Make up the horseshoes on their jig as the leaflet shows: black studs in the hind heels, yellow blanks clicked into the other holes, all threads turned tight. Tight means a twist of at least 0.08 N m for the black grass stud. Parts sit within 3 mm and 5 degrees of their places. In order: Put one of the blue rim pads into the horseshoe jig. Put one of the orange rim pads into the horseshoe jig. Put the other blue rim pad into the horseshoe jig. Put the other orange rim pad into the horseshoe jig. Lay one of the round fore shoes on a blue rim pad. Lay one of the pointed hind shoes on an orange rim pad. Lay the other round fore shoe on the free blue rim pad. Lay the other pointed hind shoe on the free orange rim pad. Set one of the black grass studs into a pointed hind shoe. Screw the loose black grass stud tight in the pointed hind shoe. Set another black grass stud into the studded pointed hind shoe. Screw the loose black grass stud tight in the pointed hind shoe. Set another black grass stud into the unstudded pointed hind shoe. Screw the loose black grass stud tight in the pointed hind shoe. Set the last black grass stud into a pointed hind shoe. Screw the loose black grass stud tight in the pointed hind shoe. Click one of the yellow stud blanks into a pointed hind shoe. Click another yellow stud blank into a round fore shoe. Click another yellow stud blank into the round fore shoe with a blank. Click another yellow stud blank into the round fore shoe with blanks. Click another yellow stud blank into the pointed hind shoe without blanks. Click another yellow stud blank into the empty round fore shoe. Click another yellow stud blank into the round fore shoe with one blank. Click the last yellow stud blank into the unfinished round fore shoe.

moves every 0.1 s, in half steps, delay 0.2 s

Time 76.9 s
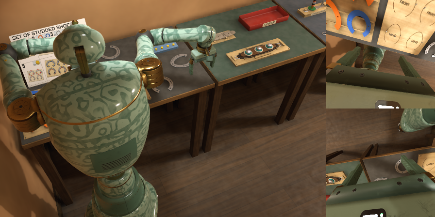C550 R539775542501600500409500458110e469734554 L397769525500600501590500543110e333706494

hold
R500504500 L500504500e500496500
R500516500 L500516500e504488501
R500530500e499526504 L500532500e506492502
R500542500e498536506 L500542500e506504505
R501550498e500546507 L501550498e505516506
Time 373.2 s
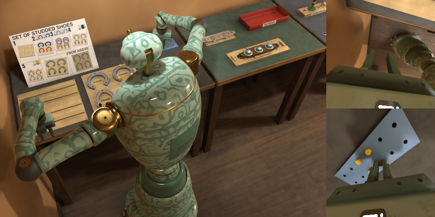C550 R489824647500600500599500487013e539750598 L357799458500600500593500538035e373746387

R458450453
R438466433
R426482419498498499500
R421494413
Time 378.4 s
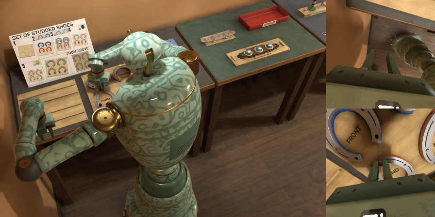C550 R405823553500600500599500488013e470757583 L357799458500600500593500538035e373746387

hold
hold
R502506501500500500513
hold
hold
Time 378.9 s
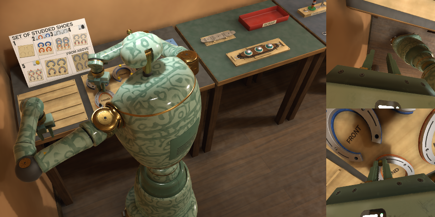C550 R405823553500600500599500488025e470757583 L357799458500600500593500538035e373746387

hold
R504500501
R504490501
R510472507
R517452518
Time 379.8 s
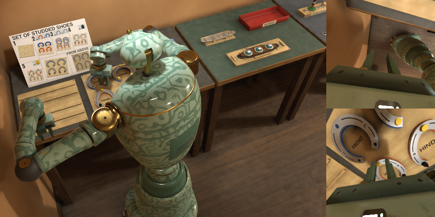C550 R412813562500600500599500488026e479751589 L357799458500600501593500538035e373746387

R578500599
R578500599
R578500599
R578500599
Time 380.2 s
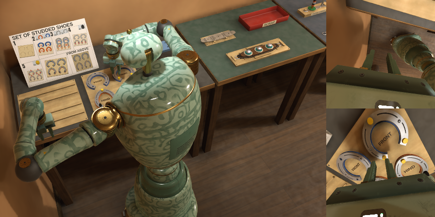C550 R430813586500600500599500488026e498749598 L357799458500600500593500538035e373746387

R578500599
R577498598
R577498598
R578500599
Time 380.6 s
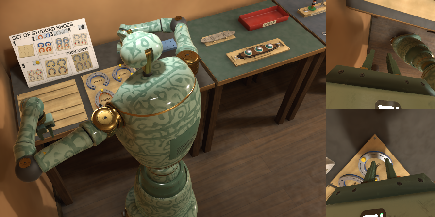C550 R447813607500600499599500488026e516748601 L357799458500600500593500538035e373746387

R578500599
R577500598
R577500598
R577500598
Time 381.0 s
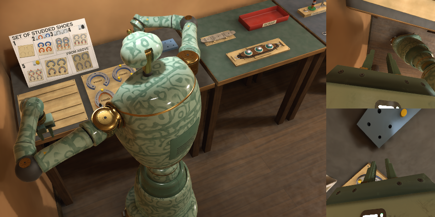C550 R463813629500600499599500488026e527747600 L357799458500600500593500538035e373746387

R577500598
R575500597
R566510582
R549524562
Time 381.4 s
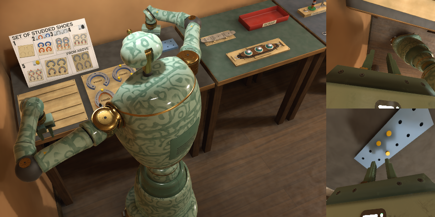C550 R477813648500600499599500488026e530747600 L357799458500600500593500538035e373746387

R528530539
R511526518
R501518506
R500510500502500501500
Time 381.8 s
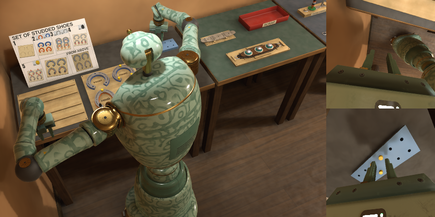C550 R485819658500600499599500488026e526750600 L357799458500600500593500538035e373746387

hold
hold
R498500499
hold
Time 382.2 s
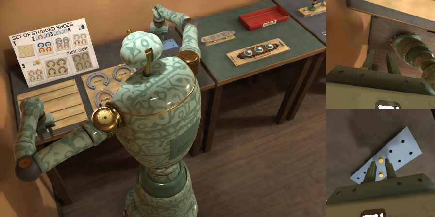C550 R485820658500600500599500488026e527751600 L357799458500600500593500538035e373746387

hold
hold
R501510498
R501520498501502498500
R501522498
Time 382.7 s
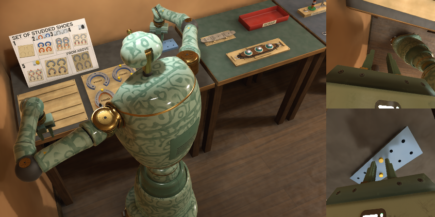C550 R485820658500600500599500488026e526751600 L357799458500600500593500538035e373746387

R501520498
R500512500
hold
hold
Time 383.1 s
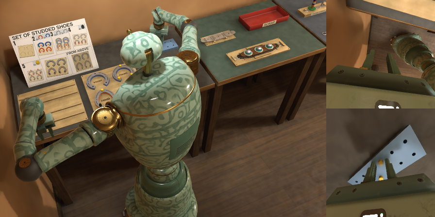C550 R485825658500600500599500487026e526753600 L357799458500600500593500538035e373746387

hold
R503500500500500500474
hold
hold
hold
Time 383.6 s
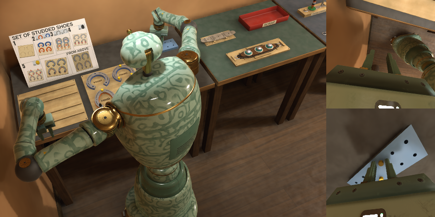C550 R485825658500600500599500487013e526754600 L357799458500600500593500538035e373746387

R500494500
R498486499
R494468491
R484446481
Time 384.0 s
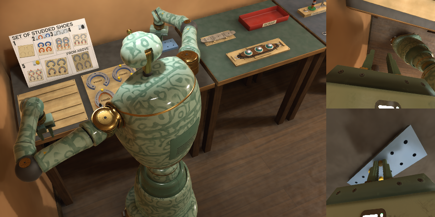C550 R484823657500600500599500487013e526753600 L357799458500600500593500538035e373746387

R467444460
R445458436
R430478420e503480500
R421490413
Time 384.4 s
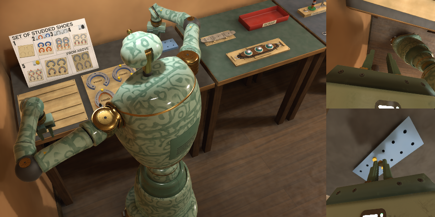C550 R478814649500600501599500487013e530748600 L357799458500600500593500538035e373746387

R417498407
R417500405
R417500405
R417500405
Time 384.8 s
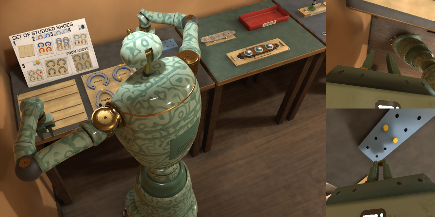C550 R460813630501600501599500487013e526746601 L357799458500600500593500538035e373746387

R417500405
R418500406
R418500406
R418500406
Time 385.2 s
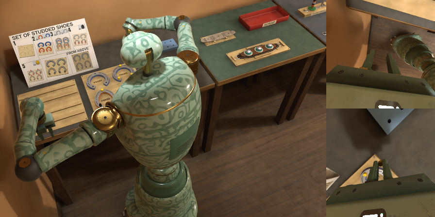C550 R443813609501600501599500487013e514747601 L357799458500600500593500538035e373746387

R419498409
R417498407499498502500
R420500407
R421500408
